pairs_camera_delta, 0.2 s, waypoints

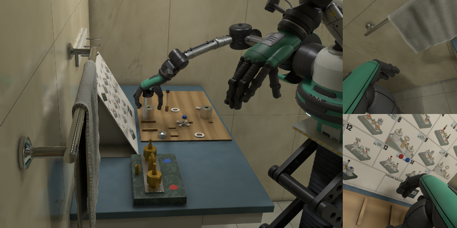R -87 -32 1520, -5 91 40, -99 -10 13, 64, tips 15 7 124, 24 86 125, 6 86 125, -10 41 66, -22 39 60. L 168 -36 783, -5 92 40, 89 -14 43, 96, tips 15 12 123, 21 -106 124, 4 -106 125, -13 -107 122, -28 -104 102. Base. Camera 669, 5 -92 -39

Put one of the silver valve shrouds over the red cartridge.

R: position x=-4 y=-21 z=+46 rotation rx=+0.0 ry=-0.1 rz=-0.1 thumb thumb_x=+0 thumb_y=+0 thumb_z=+0 index index_x=+0 index_y=+0 index_z=+0 middle middle_x=+0 middle_y=+0 middle_z=+0 little little_x=+0 little_y=+0 little_z=+0 | L: position x=+0 y=+0 z=+0 | base forward=+0 left=+0 turn_left=+0.0
